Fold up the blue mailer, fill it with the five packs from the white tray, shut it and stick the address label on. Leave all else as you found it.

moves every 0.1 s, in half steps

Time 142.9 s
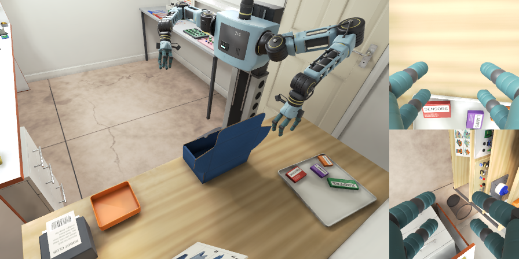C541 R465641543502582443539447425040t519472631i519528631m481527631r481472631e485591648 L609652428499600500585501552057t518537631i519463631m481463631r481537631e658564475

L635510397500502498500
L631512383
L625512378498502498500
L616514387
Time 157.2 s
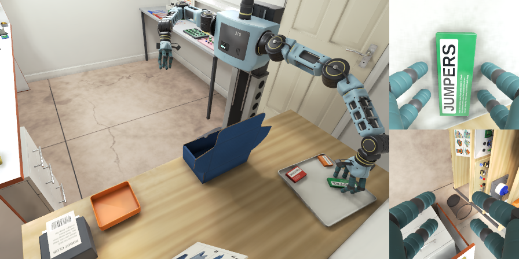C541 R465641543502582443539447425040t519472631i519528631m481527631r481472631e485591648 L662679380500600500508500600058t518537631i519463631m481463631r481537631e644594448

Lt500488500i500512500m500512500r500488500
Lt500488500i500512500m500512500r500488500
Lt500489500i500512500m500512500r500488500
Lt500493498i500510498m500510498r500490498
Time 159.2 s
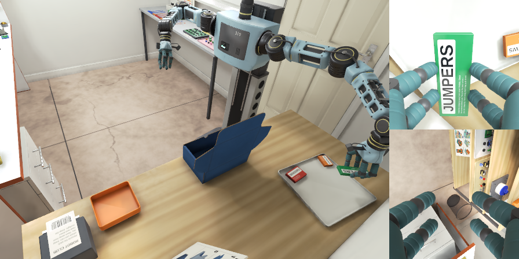C541 R465641543502582443539447425040t519472631i519528631m481527631r481472631e485591648 L662658380500600500509500600032t518523630i519475631m481475631r481524630e649584453

L500482502
hold
L500496502
hold
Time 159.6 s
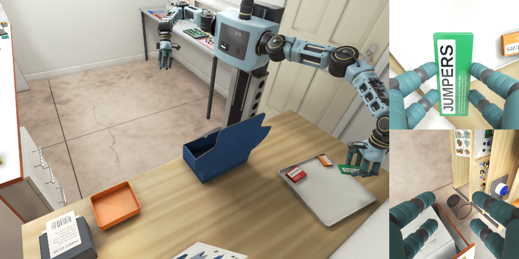C541 R465641543502582443539447425040t519472631i519528631m481527631r481472631e485591648 L662656380500600500508500600032t518523630i519475631m481475631r481524630e649584453

L477494524500506500500
L439494562500516500500
L402492599500526500500
L381488623500530500500
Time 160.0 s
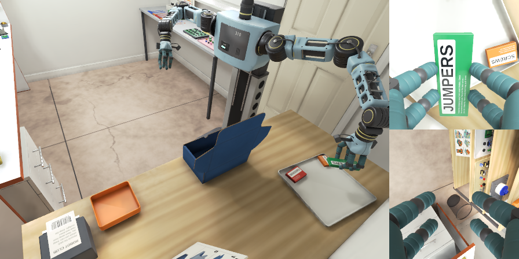C541 R465641542502582443539447425040t519472631i519528631m481527631r481472631e485591648 L651655389501600499518500598032t518523630i519475631m481475631r481524630e654576460

L372488632502532502500e530436579
L370488632502532502500
L368490629502532504500
L370490630502532504500
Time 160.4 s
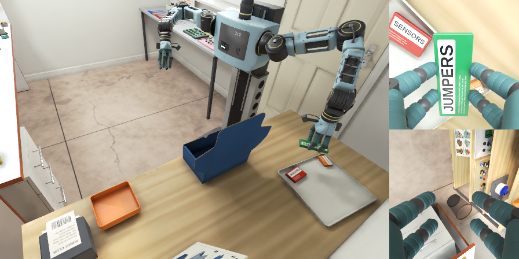C541 R465641543502582443539447425040t519472631i519528631m481527631r481472631e485591648 L630654411501600498536501593032t518523630i519475631m481475631r481524630e658566473

L369490625504532502500
L367490619504532502500
L361492602504534502500
L355494580504534502500
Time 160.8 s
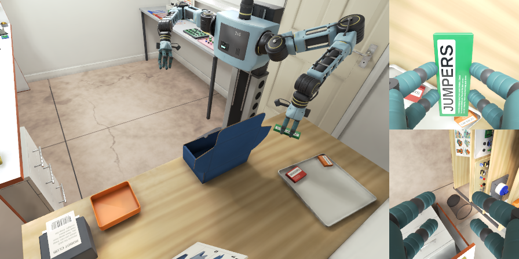C541 R465641543502582443539447425040t519472631i519528631m481527631r481472631e485591648 L610652427501600499550501586032t518523630i519475631m481475631r481524630e657561476

L346496551502534502500
L337498524502532502500
L329500497502532502500
L330500475502530502500
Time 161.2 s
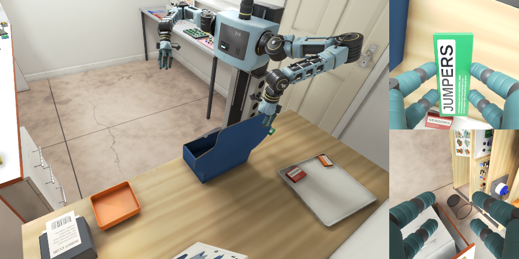C541 R465641543502582443539447425040t519472631i519528631m481527631r481472631e485591648 L580652432501600500568499573032t518523630i519475631m481475631r481524630e651572458

L334500453500526504500
L340500433500522504500e367688406
L345502420500520504500e344664432
L348502410498520502500e328618450
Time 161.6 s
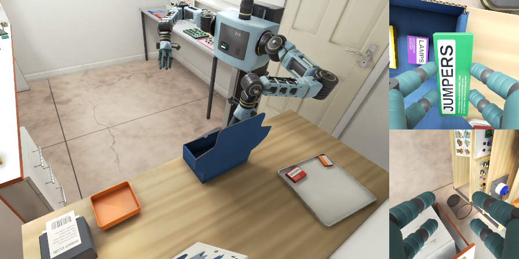C541 R465641543502582443539447425040t519472631i519528631m481527631r481472631e485591648 L554652420500600501577499564032t518523630i519475631m481475631r481524630e631603440

L351502404496520500500
L355502403496520500500
L376518415496516500500
L412544441496512500500t500477491m500539479r500463481
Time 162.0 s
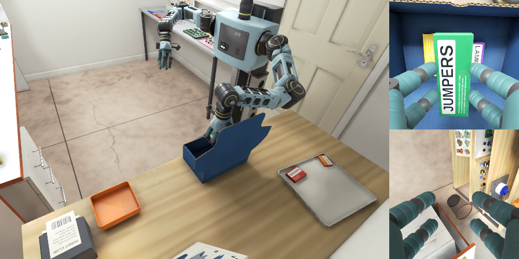C541 R465641543502582443539447425040t519472631i519528631m481527631r481472631e485591648 L530654405501600502583498556032t518523630i519475631m481475631r481524630e601613436

L449574465494508501500
L480598482
L495602491
L500588496
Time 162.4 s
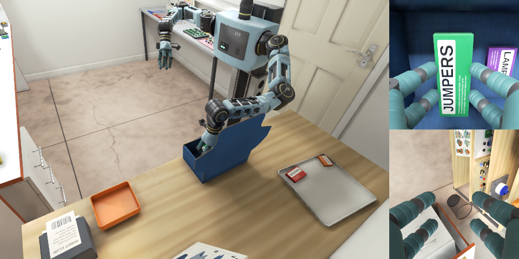C541 R465641543502582443539447425040t519472631i519528631m481527631r481472631e485591648 L526669402500600501584499554032t518523630i519475631m481475631r481524630e593617438

L502562500
L504534500
hold
hold
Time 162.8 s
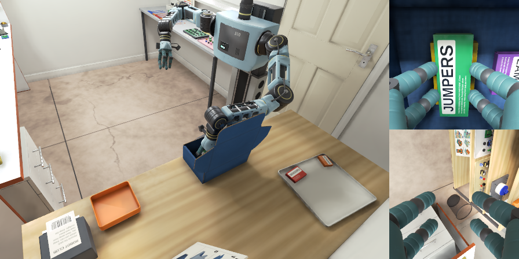C541 R465641543502582443539447425040t519472631i519528631m481527631r481472631e485591648 L526675402500600500585500553032t518523630i519475631m481475631r481524630e593619439

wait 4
Lt500488497i500521493m500521493r500480493
Lt500499500i500499500m500499500r500499500
Lt500502500i500498500m500498500r500502500
Lt500504500i500496500m500496500r500504500
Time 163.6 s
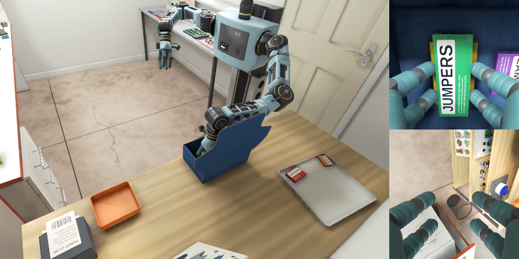C541 R465641543502582443539447425040t519472631i519528631m481527631r481472631e485591648 L526675402500600500585500553037t518526630i519472631m481472631r481526631e593619439

Lt500506500i500495500m500495500r500506500
Lt500507500i500495500m500495500r500507500
Lt500505500i500497500r500505500
Lm500498500r500502500
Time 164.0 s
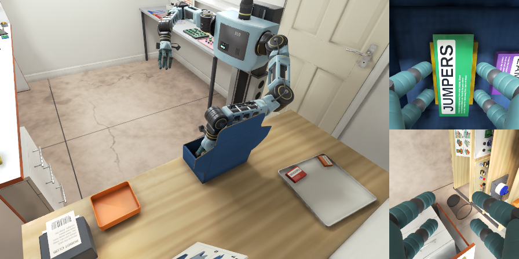C541 R465641543502582443539447425040t519472631i519528631m481527631r481472631e485591648 L526675402500600500585500553048t518533630i519468631m481468631r481532631e593619439

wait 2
L500474502
L500426502
L509392507t500512500i500487500m500487500r500512500
L522380516t500517500i500483500m500483500r500517500e524460482
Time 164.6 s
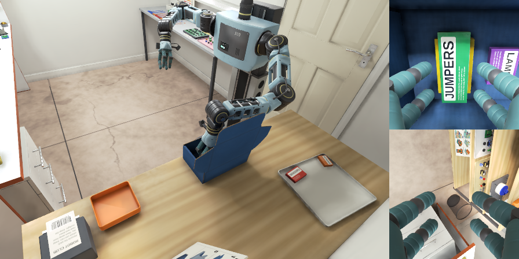C541 R465641543502582443539447425040t519472631i519528631m481527631r481472631e485591648 L526666402500600500585501553052t518534630i519466631m481466631r481533631e594617438

L549400533t500515500e554468485
L579428556t500508500e589476491
L607458577r500504500e624480503
L629480594502498498500e647466513
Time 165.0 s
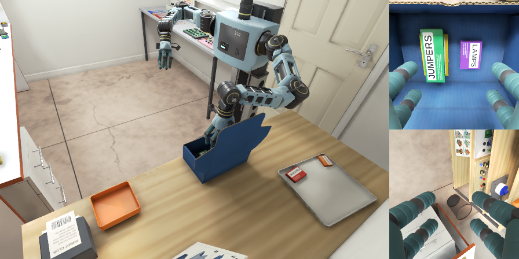C541 R465641543502582443539447425040t519472631i519528631m481527631r481472631e485591648 L537653410499600499584502554081t518549631i519452631m481452631r481548631e608612436

L643492599
L649496600
L653498594
L658498582
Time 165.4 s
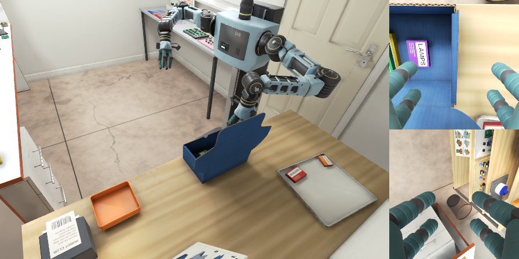C541 R465641543502582443539447425040t519472631i519528631m481527631r481472631e485592648 L561652425499600498584502554082t518549631i519451631m481451631r481549631e636598443

L662498565e611306612
L668498545e583326631
L663498519e563370631
L652500487504496500500
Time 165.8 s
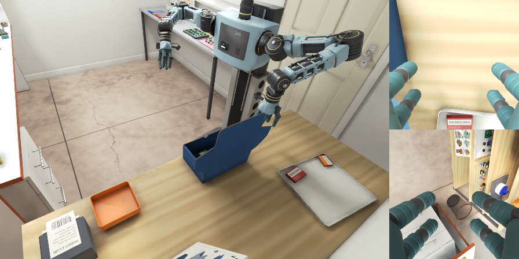C541 R465641543502582443539447425040t519472631i519528631m481527631r481472631e485591648 L584652433500600498584501554082t518549631i519451631m481451631r481549631e652568462

L632504449
L609508413
L587510380
L569512354500498498500
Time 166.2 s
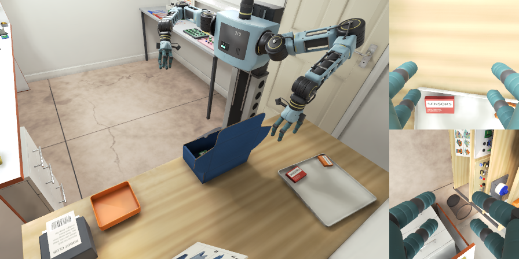C541 R465641543502582443539447425040t519472631i519528631m481527631r481472631e485591648 L607653421499600500584501555082t518549631i519451631m481451631r481549631e656564470

L556514345
L547518352
L536522379
L527526412496498498500
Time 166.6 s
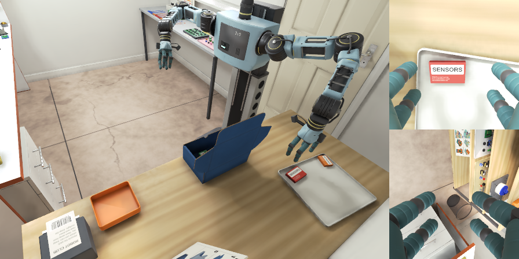C541 R465641543502582443539447425040t519472631i519528631m481527631r481472631e485591648 L615656397499600502583500555082t518549631i519451631m481451631r481549631e652574458

L517530447
L509532475
L503526490
L500516498
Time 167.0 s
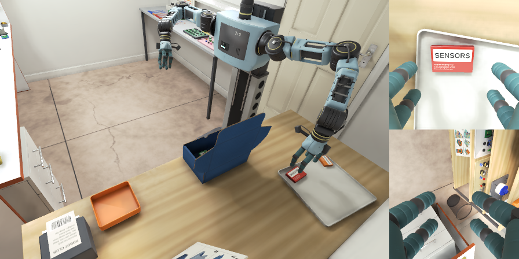C541 R465641543502582443539447425040t519472631i519528631m481527631r481472631e485591648 L617661390500600501583500556082t518549631i519451631m481451631r481549631e649579454

hold
hold
hold
hold
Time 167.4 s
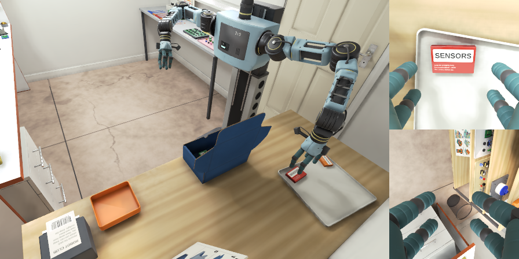C541 R465641543502582443539447425040t519472631i519528631m481527631r481472631e485591648 L617662389500600500583500556082t518549631i519451631m481451631r481549631e649579454

L502532500
L502562500
L502576500
L500566500
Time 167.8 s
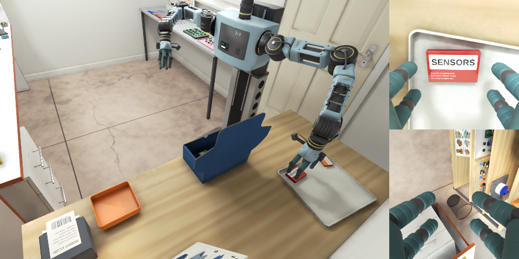C541 R465641543502582443539447425040t519472631i519528631m481527631r481472631e485591648 L618672389500600500583500556082t518549631i519451631m481451631r481549631e647583452

L502554502
L502544502
L502528502
hold
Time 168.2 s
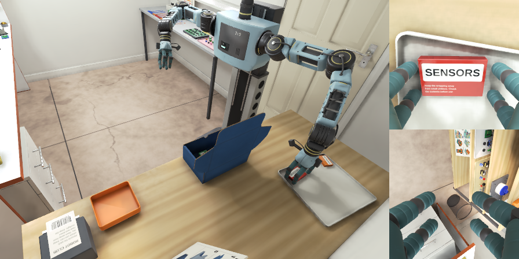C541 R465641543502582443539447425040t519472631i519528631m481527631r481472631e485591648 L618679389500600500583500556082t518549631i519451631m481451631r481549631e646586450

L500502502
hold
hold
Lt500494500i500506500m500506500r500494500
hold
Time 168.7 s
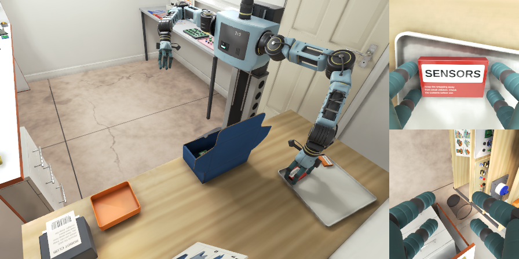C541 R465641543502582443539447425040t519472631i519528631m481527631r481472631e485591648 L617679389500600500583500556077t518547631i519453631m481453631r481547631e646586450

Lt500494500
Lt500494500i500506500m500505500r500494500
Lt500493500i500509500m500509500r500491500
Lt500482499i500527497m500527497r500473497
Lt500472495i500543490m500543490r500459490
Lt500472495i500543489m500543489r500459490
Lt500476496i500538492m500538492r500463492
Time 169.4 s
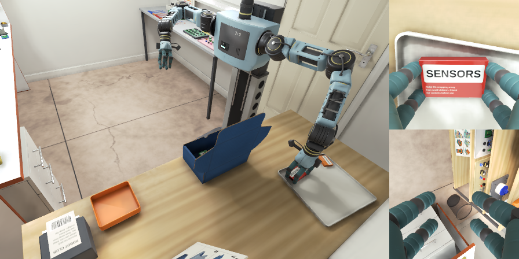C541 R465641543502582443539447425040t519472631i519528631m481527631r481472631e485591648 L617679389500600500583500556068t518541630i519457631m481457631r481542631e646586450

Lt500480498i500532495m500532495r500470495
Lt500484498i500528496m500527496r500475496
Lt500486499i500524497m500524497r500478497
Lt500487500i500522498m500522498r500480498
Lt500488500i500521499m500520499r500481499
L502492502i500520499r500481499
L502454502t500485499i500524497m500524497r500477497
L500412502t500482498i500529496m500528496r500473496
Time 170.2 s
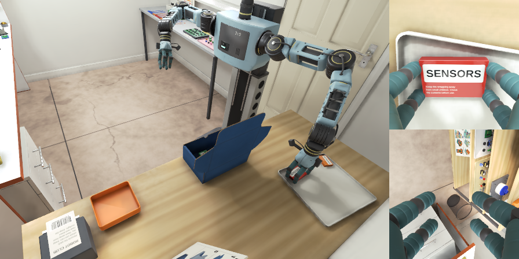C541 R465641543502582443539447425040t519472631i519528631m481527631r481472631e485591648 L618677389500600500583500556069t518542631i519457631m481457631r481542631e646585450

L500380502t500481498i500531495m500531495r500471495
L502376504m500530495
L502410504i500530495
L502450502t500482498i500528496m500528496r500473496
